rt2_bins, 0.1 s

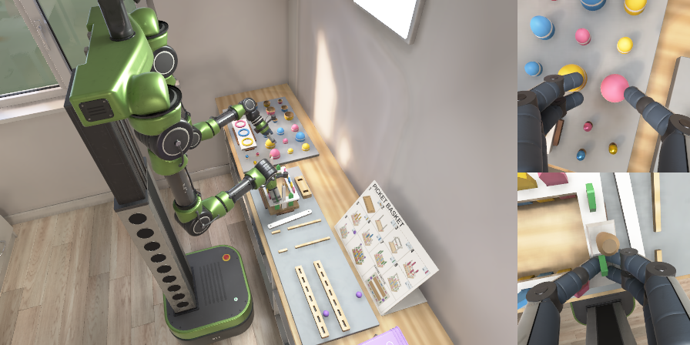R 438 -15 882, 21 -13 -97, -7 -99 12, 1, tips 0 -11 145, 12 7 147, -12 8 146. L 530 367 904, 45 18 -87, 16 -98 -12, 43, tips 0 31 145, 12 -30 146, -12 -29 146. Base. Camera 178 -983 2070, 13 69 -71, 96 -26 -7

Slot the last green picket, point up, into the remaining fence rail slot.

0 128 128 127 128 128 128 255 128 128 128 128 128 128 128 128 128 128 128 128 128 128 128 167 128 128 128 128 128 128 128 128 128 128 128 128
